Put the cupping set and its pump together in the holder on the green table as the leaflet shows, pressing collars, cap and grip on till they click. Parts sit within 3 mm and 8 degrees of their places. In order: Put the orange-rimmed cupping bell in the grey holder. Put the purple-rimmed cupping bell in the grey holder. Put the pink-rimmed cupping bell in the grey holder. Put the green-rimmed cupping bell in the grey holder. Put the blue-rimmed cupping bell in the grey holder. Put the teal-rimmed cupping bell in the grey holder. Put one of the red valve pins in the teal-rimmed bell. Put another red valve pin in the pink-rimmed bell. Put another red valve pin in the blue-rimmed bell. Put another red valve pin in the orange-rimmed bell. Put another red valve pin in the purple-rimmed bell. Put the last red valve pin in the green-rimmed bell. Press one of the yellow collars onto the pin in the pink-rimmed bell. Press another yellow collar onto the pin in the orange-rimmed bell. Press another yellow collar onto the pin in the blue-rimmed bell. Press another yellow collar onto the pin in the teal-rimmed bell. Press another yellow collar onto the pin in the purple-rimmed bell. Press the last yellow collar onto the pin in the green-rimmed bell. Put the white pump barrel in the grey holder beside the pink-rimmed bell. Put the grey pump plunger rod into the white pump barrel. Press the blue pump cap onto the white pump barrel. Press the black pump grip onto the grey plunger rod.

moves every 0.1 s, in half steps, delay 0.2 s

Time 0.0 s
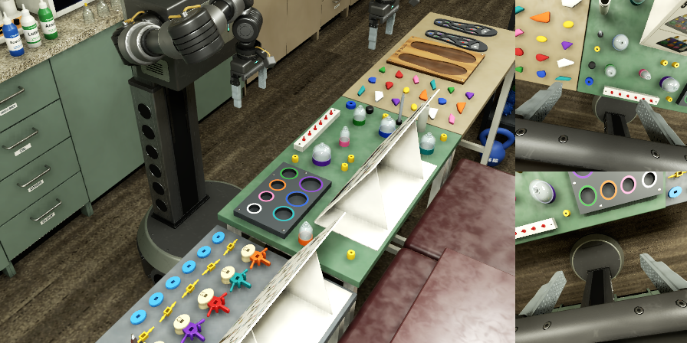C540 R489717596500600500443500418110e462642542 L590707658500600500443500418110e566634714

hold
R500496500 L500496500
R500490500e500490500 L500490500e500490500
R500478500e500478500 L500478500e500478500
R500466500e502466500 L498466500e500466500
R498456500e500458500 L498456500e500458500
R498446500e498450500 L498446500e498450500
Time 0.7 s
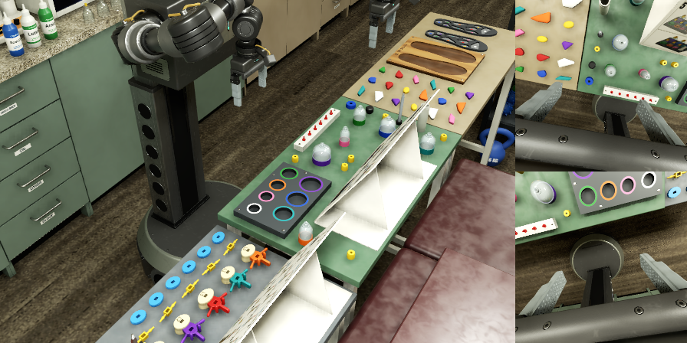C540 R489715596500600500443500418110e462640542 L590705658500600500443500418110e566632714

R500440500e496444501 L500440500e496446499
R500444500e498446500 L500444500e498448498
R500452500e500450500 L500450500e500452500
R500454500e500452500 L500454500e500452500
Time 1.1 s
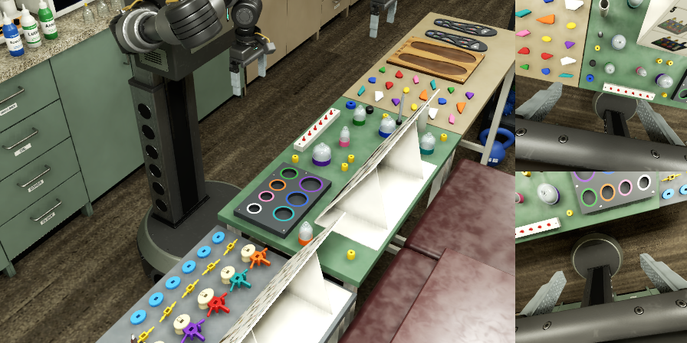C540 R489705596500600500443500418110e461631542 L590696658500600500443500418110e566623714

R500452500e500452500 L500452500e500452500
R500452500e500454500 L500454500e500452500
R498452500e500452500 L500450500e500452500
R498454500e502454500 L500452500e500452500
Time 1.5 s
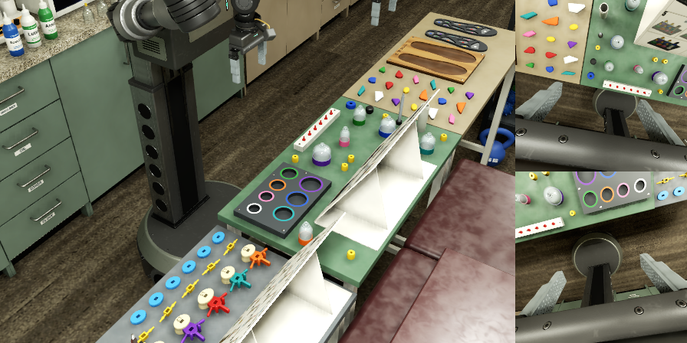C540 R489696596500600500443500418110e461622542 L590687658500600500443500418110e565614714

R500452500e500452500 L500450500e500452500
R500452500e500452500 L500452500e500452500
R500452500e500452500 L500454500e500452500
R500454500e500452500 L500454500e500452500
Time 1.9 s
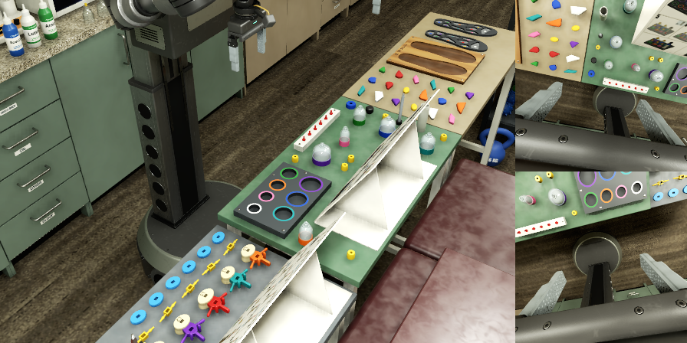C540 R489687596500600500443500418110e461613542 L590678658500600500443500418110e565605714

R500452500e500452500 L498452500e500454500
R500452500e500452500 L498452500e500454500
R500454500e502454500 L500454500e500454500
R500454500e502454500 L500454500e500454500
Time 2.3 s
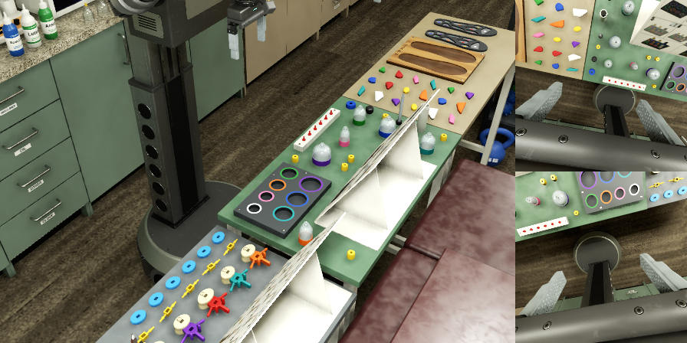C540 R489678596500600500443500418110e461604542 L590669658500600500443500418110e565596714

R500452500e500454500 L500452500e500452500
R500452500e500454500 L500452500e500454500
R498454500e500454500 L500454500e500454500
R498460500e502456500 L500458500e502456502
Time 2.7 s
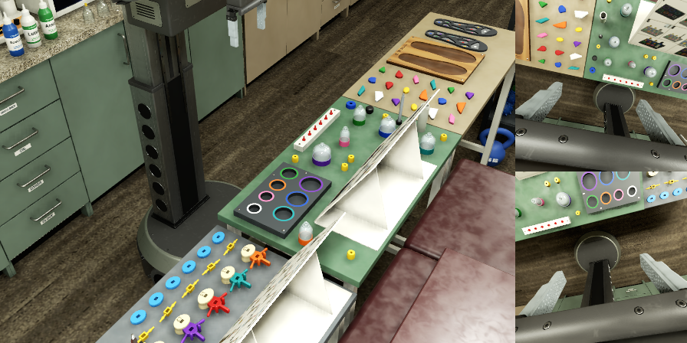C540 R489668596500600500443500418110e461593542 L590659658500600500443500418110e565585714

R498468500e506462499 L500466500e504460501
R500478500e504476499 L500478500e504474501
Le502488502
hold
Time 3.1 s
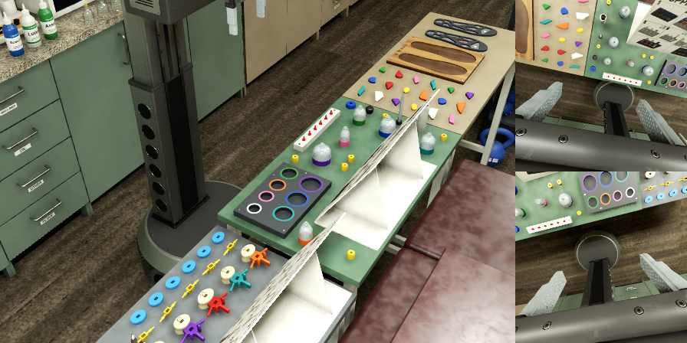C540 R489662596500600500443500418110e461587542 L590652658500600500443500418110e566579714

hold
hold
L498498500
B501500497
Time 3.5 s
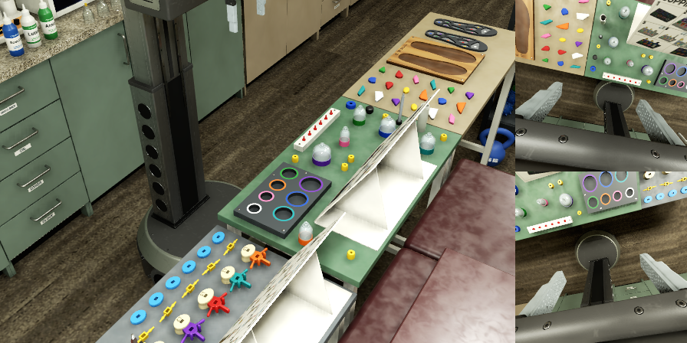C540 R489661596500600500443500418110e462586542 L590651658500600500443500418110e566577714

B502500489
B505500477
B507500465
L499500492 B510500455
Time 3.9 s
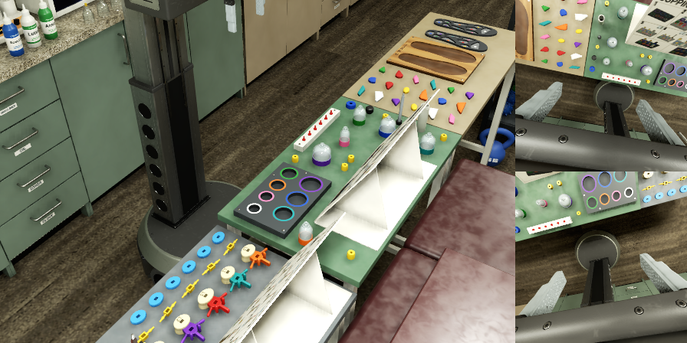C540 R488660595500600500441500419110e461586541 L590651655500600499441500419110e567577712

B512499446
R497500496 B514499437
B515499429
R496500499 L498498498 B516499425
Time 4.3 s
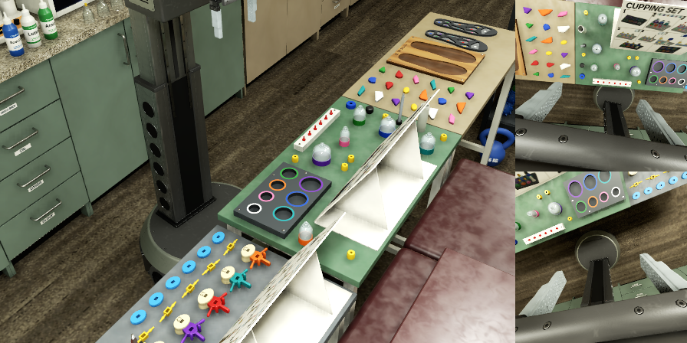C540 R480660585500600500431500428110e448586536 L589651630500600500431500428110e573577694

B517499419
B518499417
B518498416
B518498417
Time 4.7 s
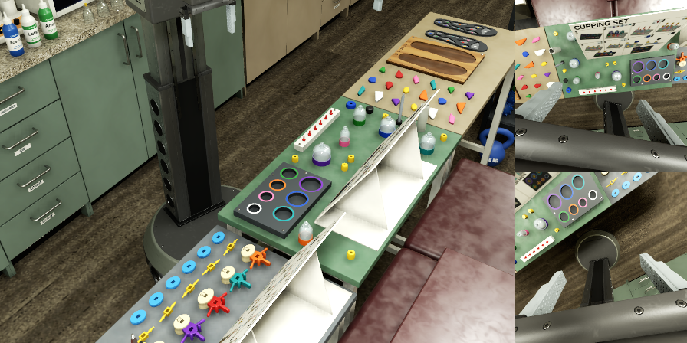C540 R464660573500600500417500444110e423586532 L581651593500600500417500445110e579577659

B517499419
B517499425
B515499430
B514499436
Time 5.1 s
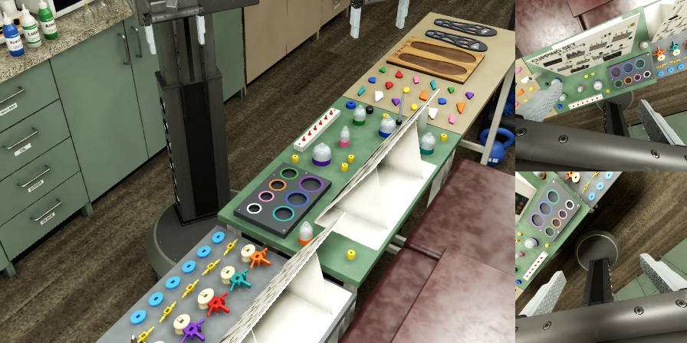C540 R442661562500600500405500468110e388586535 L560651551500600500405500468110e575577611

B512499445
B510499454
R502498502 B507499465
L503500504 B505499476
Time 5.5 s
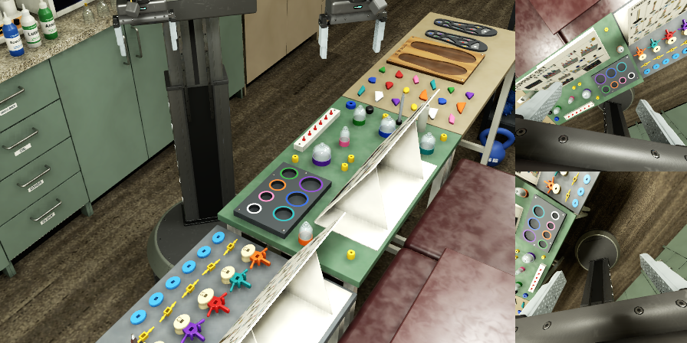C540 R429661559500600500402500482110e374586539 L544651531500600500402500482110e569577590

R505498503 L505498505 B503500489
hold
hold
hold
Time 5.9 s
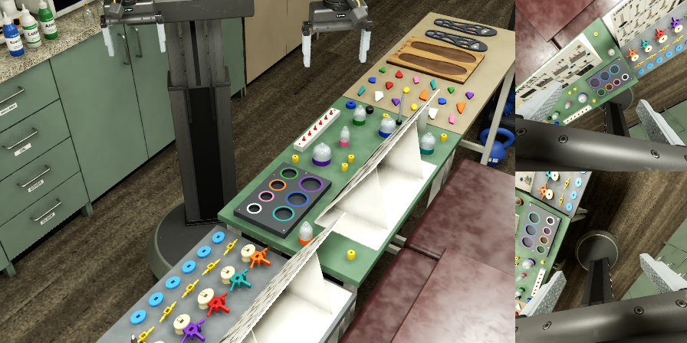C540 R424660558500600500401500488110e366586542 L537651523500600500401500488110e564577579

L500500502
L498500500
hold
hold
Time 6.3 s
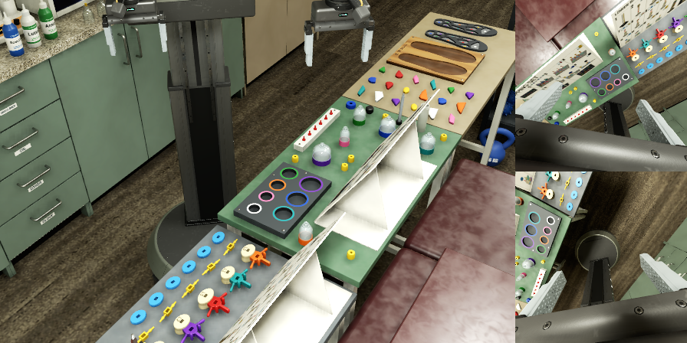C540 R425660558500600500401500488110e366586542 L538651524500600500401500488110e564577579

hold
R473500498e468484515 L493512497e493498497
R442500493e432468533 L484530490500500500460e487498492
R403500489e395456555 L475564484500502500460e483506480
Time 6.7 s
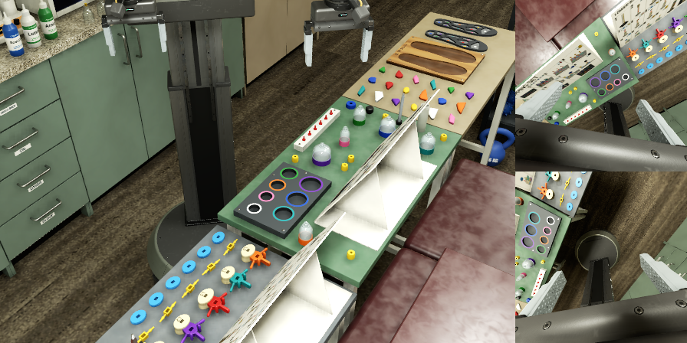C540 R424660558500600500401500488110e366586542 L538651524500600500401500488110e564577579

R386500486e383458567 L469592481500502500460e487528470
R393500489e394462569 L469612483500502500460e494554460
R421500490e423470561 L475616484500502500467e499572458
R459498494e458480539 L481618485
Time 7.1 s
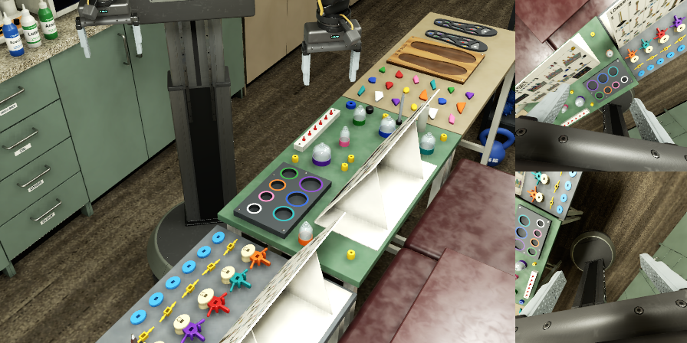C540 R407661556500600500401500488110e350579551 L533664521500600500401500489083e562579576

L488618486
L486614488498500500500
L486610490
L485608492
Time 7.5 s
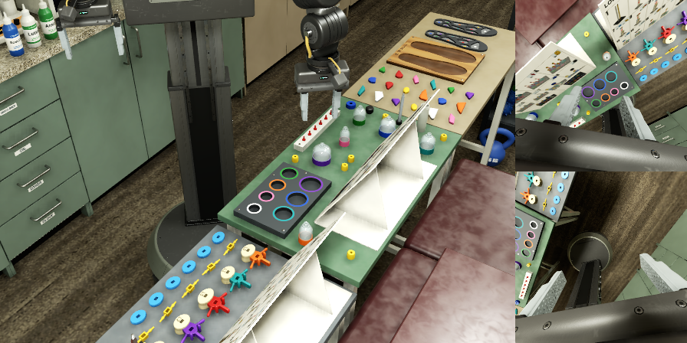C540 R400660555500600500401500488110e339575559 L530686518500600501401500490057e560592568

R496500501 L485606492498502500500e496584476
L487606494e495590479
L491604495
L495602495
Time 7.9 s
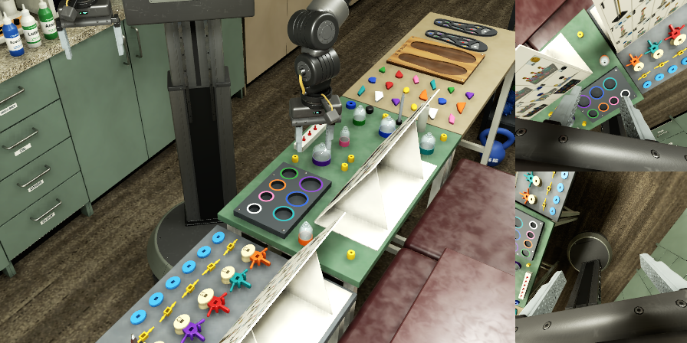C540 R399660555500600500401500488110e339575559 L527706517500600500400500490057e559607562

L495600497
L493598497
L494596499
L496596499
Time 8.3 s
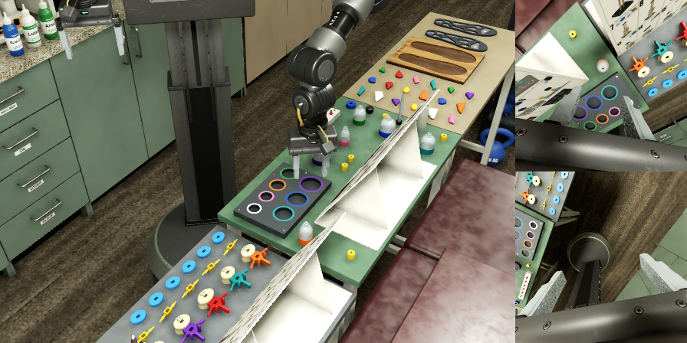C540 R400660555500600500401500488110e339575559 L526725516500600500400500490057e556622559

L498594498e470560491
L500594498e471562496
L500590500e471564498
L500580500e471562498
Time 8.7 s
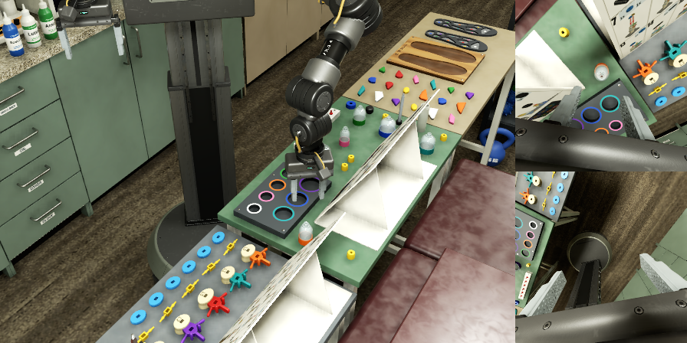C540 R399660555500600500401500488110e339575559 L525744515500600500400500490057e552635557

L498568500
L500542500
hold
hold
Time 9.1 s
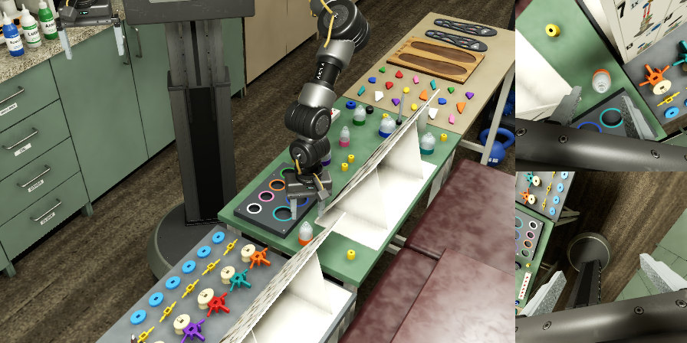C540 R399660555500600500401500488110e339575559 L525758515500600500400500490057e546647557

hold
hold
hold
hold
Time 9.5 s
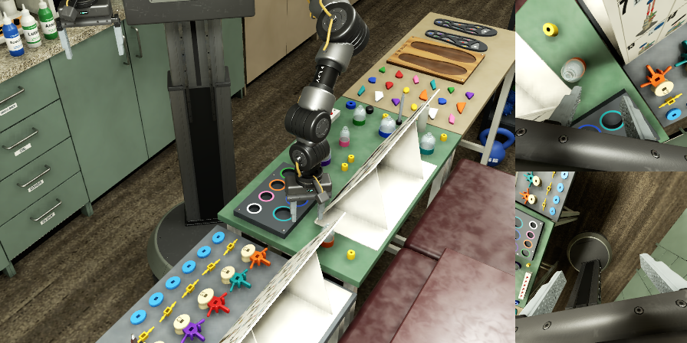C540 R399660555500600500401500488110e339575559 L525759515500600499400500490057e545648557

L500480500500510500500
L500460500500520500500
L500440498500528500500
L500434500500532500500
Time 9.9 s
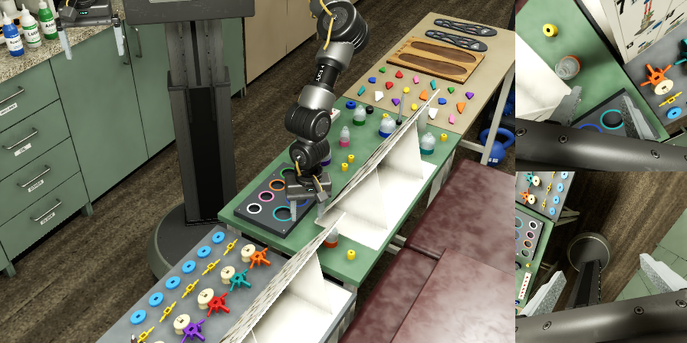C540 R399660555500600500401500488110e339575559 L525758515500600499400500494057e546648557

L500430500500534500500
L500430502502534500500e521448503
L498438500502530500500e514458502
L500450500502524500500
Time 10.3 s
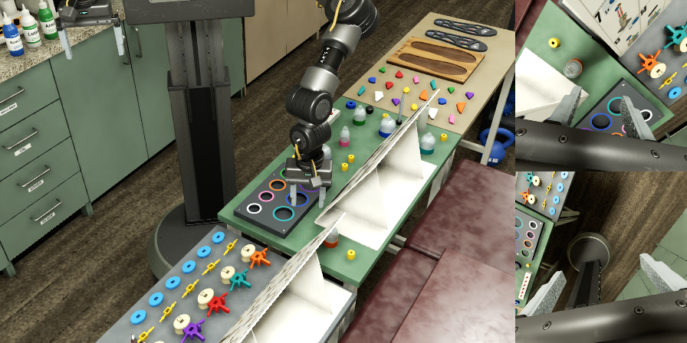C540 R399660555500600500401500488110e339575559 L525745515500600499401500515057e550638557

L500470500500514500500
hold
hold
hold
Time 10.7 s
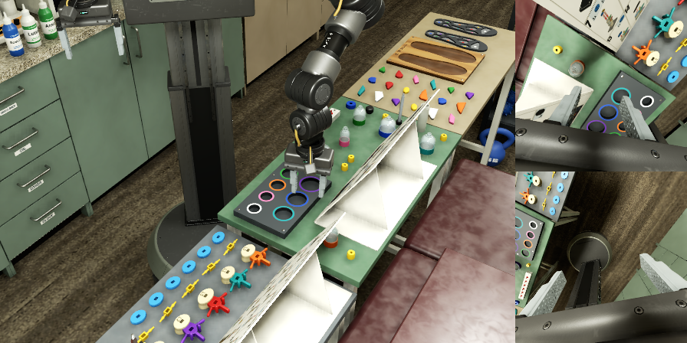C540 R399660555500600500401500488110e339575559 L525737515500600500404500528057e552631557

R500504500e500504502 L500504500e500506500
R500518500e500518502 L500518500e500518500
R500536500e500536500 L500536500e500536500
R500550500e502550498 L500552500e498550500
R500556500e501554496 L500558500e498556500
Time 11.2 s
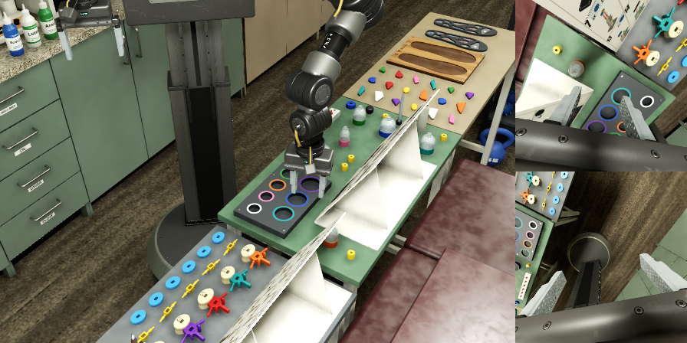C540 R399662555500600500401500488110e339576559 L525738515500600500404500528057e552632557

R500556500e501554496 L500556500e498554500
R500546500e500546500 L500546500e500546500
R500530500e499534506 L500528500e502532500
hold
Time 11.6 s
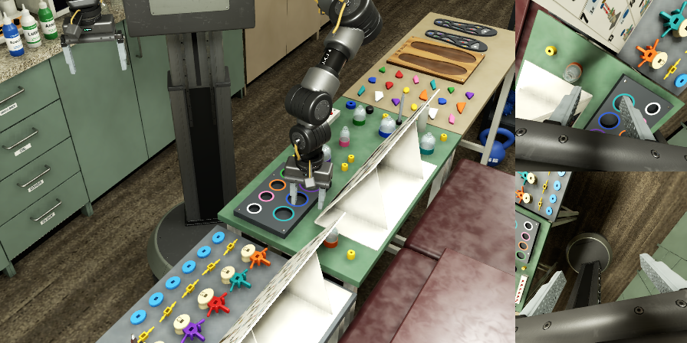C540 R399672555500600500401500488110e340586558 L525748515500600500404500528057e552642557

hold
R500498502
hold
hold
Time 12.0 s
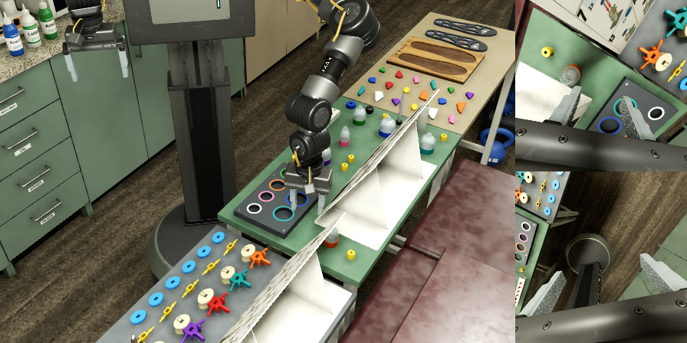C540 R399675555500600500401500488110e339590559 L525752515500600500404500528057e552646557

L518496497504506499500
L538494494510510496500
L567508489515518496500e485520494
L579528488519520493500e468546493
